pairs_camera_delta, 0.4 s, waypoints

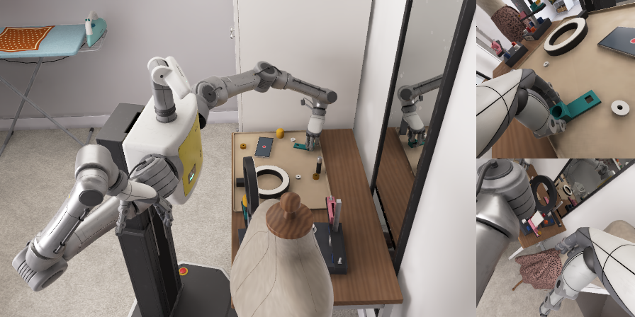R -246 166 1264, -5 88 48, 88 -19 43, 104, tips 9 -10 133, 25 112 135, 7 113 135, -11 113 131. L 342 -64 2320, 4 75 66, 31 -63 71, 26, tips 15 -27 134, 26 -69 136, 7 -70 135, -11 -43 71. Base. Camera 1515, -4 -76 -65

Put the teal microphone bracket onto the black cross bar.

R: rotation rx=+0.1 ry=+0.0 rz=+0.0 thumb thumb_x=+0 thumb_y=+0 thumb_z=+0 index index_x=+0 index_y=+0 index_z=+0 middle middle_x=+0 middle_y=+0 middle_z=+0 ring ring_x=+0 ring_y=+0 ring_z=+0 | L: position x=+0 y=-3 z=-3 grip=-17 thumb thumb_x=+2 thumb_y=-24 thumb_z=-7 index index_x=-2 index_y=+12 index_z=-4 middle middle_x=-1 middle_y=+10 middle_z=-4 ring ring_x=+0 ring_y=+0 ring_z=-5 | base forward=+0 left=+0 turn_left=+0.0
